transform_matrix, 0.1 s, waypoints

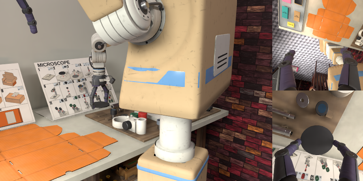R 505 -292 69, 1 0 -100, 1 100 0, 88, tips 0 -54 146, 0 50 146. L 350 290 438, 0 0 -100, 0 -100 0, 126, tips 0 75 146, 0 -74 147. Base. Camera -256 747 452, 46 -86 -24, -88 -47 1
right matrix: -1.000 0.012 0.008 0.505 0.012 1.000 -0.003 -0.292 -0.008 -0.003 -1.000 0.069; gripper: 0.088; thumb: 0.000 -0.054 0.146; index: 0.000 0.050 0.146
left matrix: 1.000 0.000 -0.002 0.350 0.000 -1.000 0.001 0.290 -0.002 -0.001 -1.000 0.438; gripper: 0.126; thumb: 0.000 0.075 0.146; index: 0.000 -0.074 0.147
base: 0.000 0.000 0.000

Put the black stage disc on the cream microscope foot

right matrix: -1.000 0.004 0.005 0.504 0.004 1.000 -0.002 -0.292 -0.005 -0.002 -1.000 0.096; gripper: 0.073; thumb: 0.000 -0.041 0.146; index: 0.000 0.032 0.145
left matrix: 1.000 0.000 0.000 0.350 0.000 -1.000 0.001 0.290 0.000 -0.001 -1.000 0.438
base: 0.001 0.000 0.000
